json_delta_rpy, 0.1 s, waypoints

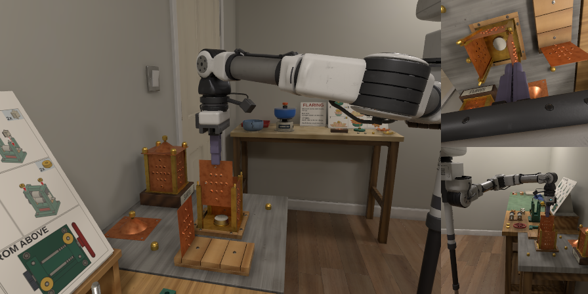R 737 133 997, 0 0 -100, 0 100 0, 0. Base. Camera 557 794 1188, 24 -94 -23, -97 -24 -2

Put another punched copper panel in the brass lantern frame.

{"arm": {"position": {"x": 0.1, "y": 0.1, "z": -19.5}, "rotation": {"roll": 0.0, "pitch": -0.3, "yaw": 1.0}}, "base": {"forward": -0.7, "left": -0.3, "turn_left": 0.0}}
